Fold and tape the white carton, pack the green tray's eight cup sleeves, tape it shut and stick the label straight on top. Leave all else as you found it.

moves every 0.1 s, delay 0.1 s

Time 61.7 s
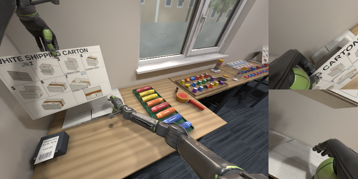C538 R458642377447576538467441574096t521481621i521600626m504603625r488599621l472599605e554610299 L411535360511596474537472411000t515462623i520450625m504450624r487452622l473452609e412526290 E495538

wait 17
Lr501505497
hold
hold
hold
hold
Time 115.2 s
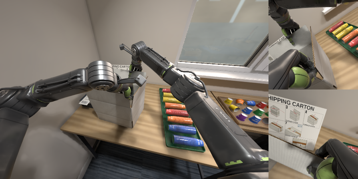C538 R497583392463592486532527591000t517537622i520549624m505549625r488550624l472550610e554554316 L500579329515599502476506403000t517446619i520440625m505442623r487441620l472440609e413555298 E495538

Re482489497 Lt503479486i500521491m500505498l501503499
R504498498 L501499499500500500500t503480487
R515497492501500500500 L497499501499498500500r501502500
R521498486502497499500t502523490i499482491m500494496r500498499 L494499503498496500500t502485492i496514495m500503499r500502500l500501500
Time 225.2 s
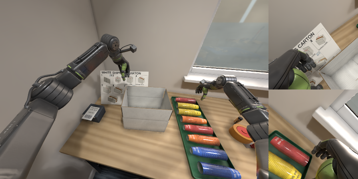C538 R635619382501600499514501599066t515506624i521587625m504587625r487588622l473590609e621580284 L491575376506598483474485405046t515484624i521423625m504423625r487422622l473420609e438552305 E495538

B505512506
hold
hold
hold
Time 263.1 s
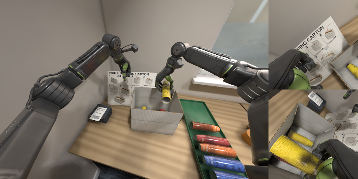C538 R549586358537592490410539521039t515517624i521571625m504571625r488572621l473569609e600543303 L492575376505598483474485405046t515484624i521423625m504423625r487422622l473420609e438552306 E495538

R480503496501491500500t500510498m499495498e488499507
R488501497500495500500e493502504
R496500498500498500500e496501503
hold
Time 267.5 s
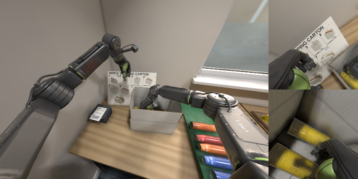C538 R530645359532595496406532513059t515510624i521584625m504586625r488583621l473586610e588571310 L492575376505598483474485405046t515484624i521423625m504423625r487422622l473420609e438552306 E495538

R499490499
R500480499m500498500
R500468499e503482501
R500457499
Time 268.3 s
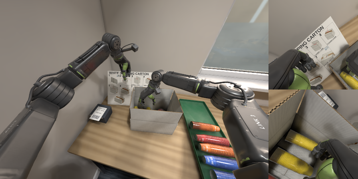C538 R530617359531595496406532513059t515510624i521584625m504584626r488583621l473586610e591559310 L492574376505598483474485405046t515484624i521423625m504423625r487422622l473420609e438552306 E495538

R500448500
R507450497500504500500t500496500i500504500m500503499r500504500l500504500
R521452492501511503500
R534457488502517505500i500503500m500503500e535482477
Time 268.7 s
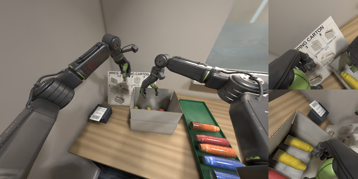C538 R534593358529596494407529521064t515508624i521587625m504586625r488586621l473589609e597547306 L492575376505598483474485405046t515484624i521423625m504423625r487422622l473420609e438552306 E495538

R540464486502520505500
R542470486501521505500r500501500
R543478487501522505500
R544488487500522504500
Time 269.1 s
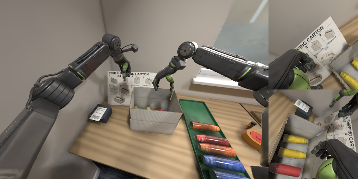C538 R550580353519598490414522546066t515506624i521587625m504587625r488588621l473589609e609543297 L492574376505598483474485405046t515484624i521423625m504423625r487422622l473420609e437552306 E495538

R546496487499523503500
R547505488499523503500
R547512488499522503500e525510466
R546519489499521502500
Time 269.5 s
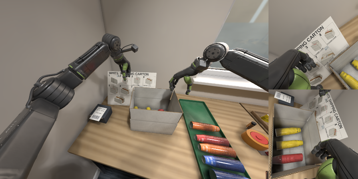C538 R570581348509598484434518573066t515506624i521587625m504587625r488588621l473589609e623546282 L492575376505598483474485405046t515484624i521423625m504423625r487422622l473420609e438552306 E495538

R545522490499520501500
R544526490498520500500
R544529491498520499500
R543530492498519499500
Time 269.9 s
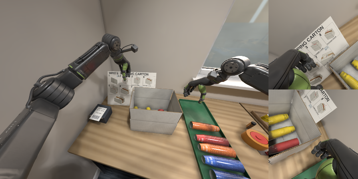C538 R590592344501598480459519589066t515506624i521587625m504587625r488588621l473589609e632552267 L492575376505598483474485405046t515484624i521423625m504423625r487422622l473420609e437552306 E495538

R542530492498518499500
R541530491499517498500
R539529491499517497500
R537527492499516497500
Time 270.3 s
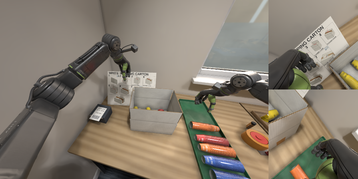C538 R611608340496597477489522597066t515506624i521587625m504587625r488588621l473589609e636558254 L492575376505598483474485405046t515484624i521423625m504423625r487422622l473420609e437552306 E495538

R534524492499515497500
R530521492499514497500
R526517492499512498500
R522514492500510498500
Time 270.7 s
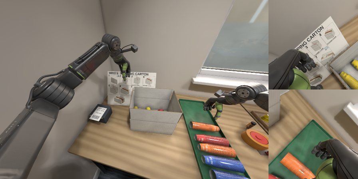C538 R625618337495597476511524596066t515506624i521587625m504587625r488588621l473589609e637560250 L492575376505598483474485405046t515484624i521423625m504423625r487422622l473420609e437552306 E495538

R519512493500509497500
R512507495500506498500
R505502498
hold
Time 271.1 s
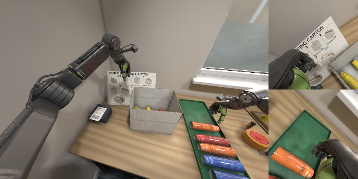C538 R631622335495597477520524595066t515506624i521587625m504587625r488588621l473589609e637560248 L492575376505598483474485405046t515484624i521423625m504423625r487422622l473420609e437552306 E495538

hold
hold
hold
R498513494500499500500i500499500
R498528490
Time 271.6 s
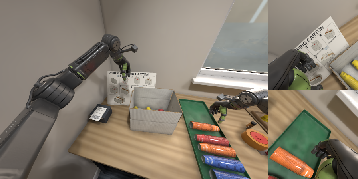C538 R631624334495597476519524595066t515506624i521587625m504587625r488588621l473589609e637560248 L492575376505598483474485405046t515484624i521423625m504423625r487422622l473420609e437552306 E495538

R499535492500499500500
R499537496
R499534499
R499529499
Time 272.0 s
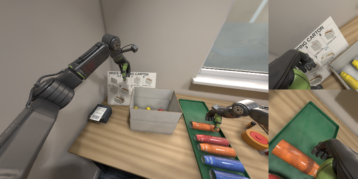C538 R631639333495597476519524595066t515506624i521587625m504587625r488588621l473589609e637561249 L492575376505598483474485405046t515484624i521423625m504423625r487422622l473420609e437552306 E495538

R498523499
R499517499
R499510499
R499505499
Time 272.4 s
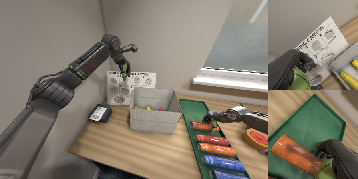C538 R631649333495597476519524595066t515506624i521587625m504587625r488588621l473589609e636562253 L492575376505598483474485405046t515484624i521423625m504423625r487422622l473420609e437552306 E495538

hold
R499499499
hold
Rt500506500i500495500m500495500r500495500l500495500
hold
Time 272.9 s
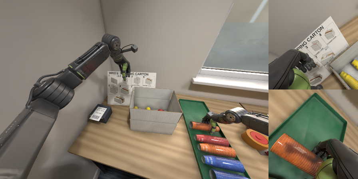C538 R631650333495597476519524595065t515506624i521586625m504587625r488588621l473589609e636562253 L492575376505598483474485405046t515484624i521423625m504423625r487422622l473420609e437552306 E495538

Ri500495500m500495500r500495500l500496500
Rt500505500i500495500m500495500r500495500l500496500
Rt500504500i500495500m500495500r500495500l500495500
Rt500504500i500495500m500495500r500495500
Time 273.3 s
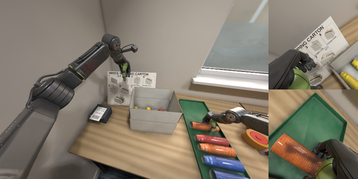C538 R631650333495597476519524595050t515514624i521579625m504579626r488580621l473581609e636562253 L492575376505598483474485405046t515484624i521423625m504423625r487422622l473420609e437552306 E495538

R499499499t500504500i500495500m500495500r500495500l500496500
Rt500499500i500501500m500495500r500495500l500495500
Rt500503500i500499500m500500499r500495500l500495500
Rt500508499i500497499m500500499
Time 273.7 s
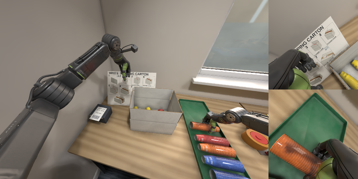C538 R631650333495597476519524595048t515513624i521577625m504576626r488574622l473575609e636562253 L492575376505598483474485405046t515484624i521423625m504423625r487422622l473420609e437552306 E495538

Rt500514498i499494499m500499499r500499500
hold
Ri500494500m500496500r500498500l500498500
Ri500493500
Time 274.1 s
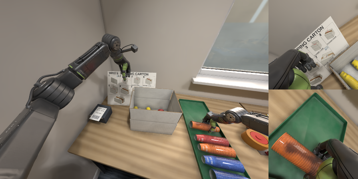C538 R631650333495597476519524595044t516517624i521576625m504576625r488575622l473574609e636562253 L492575376505598483474485405046t515484624i521423625m504423625r487422622l473420609e437552306 E495538

Rt500510499i500493499
hold
Rr500497499
R499496499
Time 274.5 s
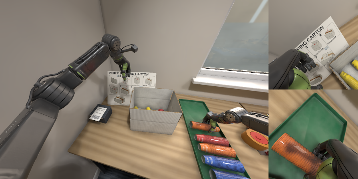C538 R631650333495597476519524595043t516517624i521575625m504575625r487573622l473572609e636562253 L492575376505598483474485405046t515484624i521423625m504423625r487422622l473420609e437552306 E495538

R499491499
R499481499
R500471499
R500461499
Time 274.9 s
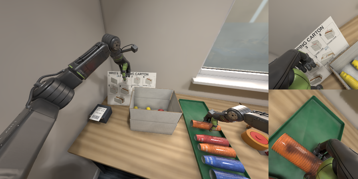C538 R631644332495597476519524595042t516518624i521575625m504575625r487573621l473572609e637562252 L492575376505598483474485405046t515484624i521423625m504423625r487422622l473420609e437552306 E495538

R499452499
R494447500499496500500
R485448502497488501500
R476450505496482502500
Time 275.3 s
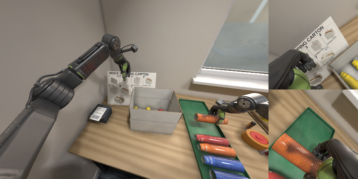C538 R630624333496597476514525596042t516518624i521575625m504575625r487573621l473572609e637560247 L492575376505598483474485405046t515484624i521423625m504423625r487422622l473420609e437552306 E495538

R471453507495480502500
R468455508496479502500
R465457509497479502500
R463461510497479501500t499510498
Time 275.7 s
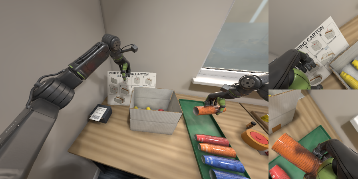C538 R617604336502595470484530594042t516518624i521575625m504575625r487573621l473572609e636559253 L492575376505598483474485405046t515484624i521423625m504423625r487422622l473420609e437552306 E495538

R460466511498479501500e489489533
R457470511498479501500e488487532
R456474511499478501500
R454480512499477500500
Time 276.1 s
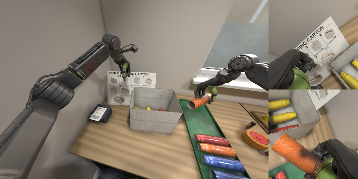C538 R597589342512594469450533580042t515518624i521575625m504575625r487573621l473572609e631553271 L492575376505598483474485405046t515484624i521423625m504423625r487422622l473420609e437552306 E495538

R453485512499477500500
R453489512500477499500
R453493511500477499500
R454497511500478499500e474493532
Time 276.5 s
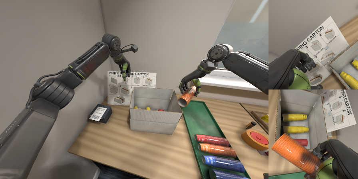C538 R580584347523594474428534561041t515518624i521575625m504575625r487573621l473572609e624550282 L492575376505598483474485405046t515484624i521423625m504423625r487422622l473420609e437552306 E495538

R455501510501479498500e473494530
R458503510501480498500e472497528
R461504509501481498500e473499524
R466504507501483498500e474500522
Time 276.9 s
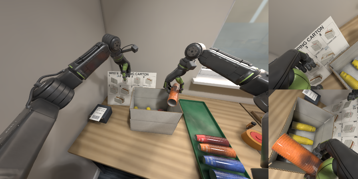C538 R560585353533593485413537532041t515518624i521575625m504575625r487573621l473572609e609548298 L492575376505598483474485405046t515484624i521423625m504423625r487422622l473420609e438552306 E495538

R470504506501486498500e475499519
R474504506501488498500
R478504505501489498500
R484502503501493498500
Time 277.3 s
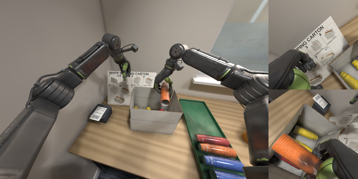C538 R548587357539592493409539515041t515518624i521575625m504575625r487573621l473572609e600547304 L492574376505598483474485405046t515484624i521423625m504423625r487422622l473420609e438552306 E495538

R493500500500497499500
hold
hold
hold
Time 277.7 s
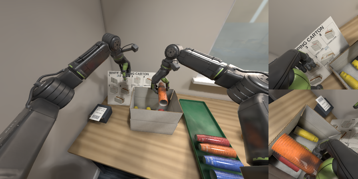C538 R547587357540592494409540512041t515518624i521575625m504575625r487573621l473572609e598547305 L492574376505598483474485405046t515484624i521423625m504423625r487422622l473420609e438552306 E495538

R477512502501500503500
R454527504501499506500
R449539505501499507500
R456546504501500507500e481523510
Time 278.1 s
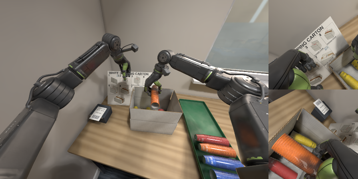C538 R534596359535594495407535512041t515518624i521575625m504575625r487573621l473572609e593551308 L492574376505598483474485405046t515484624i521423625m504423625r487422622l473420609e438552306 E495538

R471554502501500505500
R485558500501500503500
R494565498
R498564499e494530499
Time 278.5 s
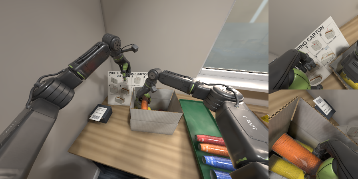C538 R523625360529596496405529512041t515518624i521575625m504575625r487573621l473572609e587567311 L492575376505598483474485405046t515484624i521423625m504423625r487422622l473420609e438552306 E495538

R500549498
R500529499
R500515499
R499509498t499507500i500496500r500499500
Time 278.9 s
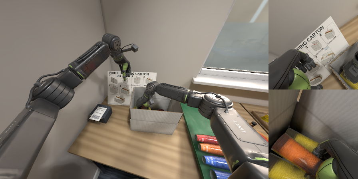C538 R523640360528596496405529512041t515518624i521574625m504573625r487573621l473572609e586573311 L492574376505598483474485405046t515484624i521423625m504423625r487422622l473420609e438552306 E495538

Rt500503500i500499500m500501500
R499504498t501500500i500502500m500503500r500502500l500501500
Rt500498500i500505500m500506501r500504500l500504500
Rt500497500i500506500m500508501r500506500l500506500
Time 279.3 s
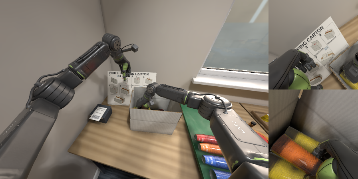C538 R523641360528596497405528513045t515514624i521576625m504572625r487574621l473574609e585574311 L492574376505598483474485405046t515484624i521423625m504423625r487422622l473420609e438552306 E495538

Rt500495500i500507500m500513501r500509500l500510500
Rt500495500m500515500r500508500
R499501498t500497500i500503500m500515500
Rt500499500m500513500l500504500
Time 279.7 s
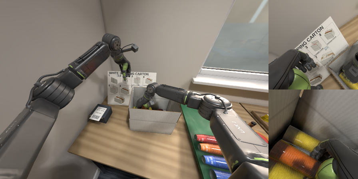C538 R523641360528596497405528513057t515509624i521582625m504581625r487583621l473583609e585574311 L492574376505598483474485405046t515484624i521423625m504423625r487422622l473420609e438552306 E495538

Rt500501500
Rm500510501
hold
Rm499508501
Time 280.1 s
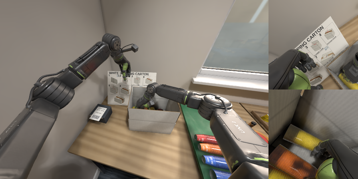C538 R523641361528596497405528513059t515510624i521583625m504585625r487584621l472586609e585574311 L492574376505598483474485405046t515484624i521423625m504423625r487422622l473420609e438552306 E495538

hold
Rm499506500
R499500498i500501500 L498498499
R499495498m500505500 L498494498
R499488499 L497490497
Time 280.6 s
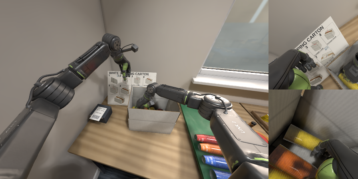C538 R523641360528596497405528512059t515510624i521583625m504586625r487584621l472586609e586574311 L492574376505598483474485405046t515484624i521423625m504423625r487422622l473420609e438552306 E495538

R499474499m500502500 L496487496501500501500
R499461499m500496500 L496486495
R500454499m500494500 L496484495501501501500
R500452498e501476502 L495484496501501501500
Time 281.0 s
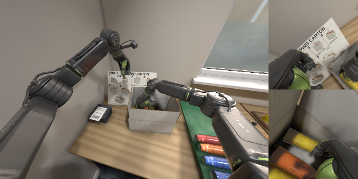C538 R523629360529596497405529512060t515510624i521583625m504588625r487584621l472586609e587568311 L491569375504599484474486405046t515484624i521423625m504423625r487422622l473420609e438548305 E495538

R500451499m500497500e499475502 L494484497501500501500
R500451499e498477502 L494484497501500501500
R499452499e496478502 L493484497e503495499
R503453498500501500500t500496500i500504500m500504500r500504500l501501500e499479500 L492484497501500501500e501490498
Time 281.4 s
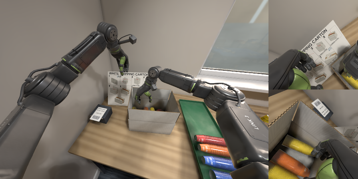C538 R523611360528596497405529512058t515510624i521583625m504584625r487584621l472586609e588560311 L489564374502599485473487405046t515484624i521423625m504423625r487422622l473420609e437546305 E495538

R518452493501504503500e517481492 L492482497e501486498
R535454487502507506500m500503500l500501500e536485482 L492481497501500501500
R546461484502510507500l499502500e545491474 L493483497501501501500
R551468482501512507500e546495469 L493483498501501501500
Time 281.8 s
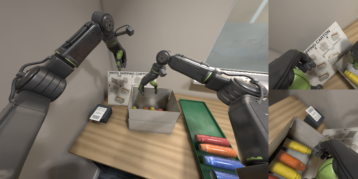C538 R531590357524597497405524518065t515507624i521587625m504587625r487588621l473588609e597551307 L486556373501599486474487404046t515484624i521423625m504423625r487422622l473420609e437541304 E495538

R554478481500514506500 L491483499501500501500
R554487480500515506500 L491484499502500501500
R554499479499516505500 L490485498
R554508477498516504500 L489485498501500500500
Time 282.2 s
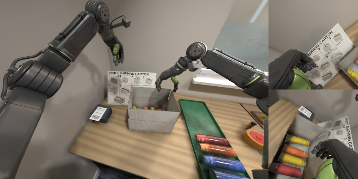C538 R557580348511599494409512541066t515506624i521587625m504587625r487588621l472589609e621552286 L481548374499599489473489404046t515484624i521423625m504423625r487422622l473420609e436536303 E495538

R551516475498516502500 L490485499501500500500
R548522474498517501500 L491486499502500500500
R544527474497518500500 L491487499
R542530474497518500500 L490487499501500500500
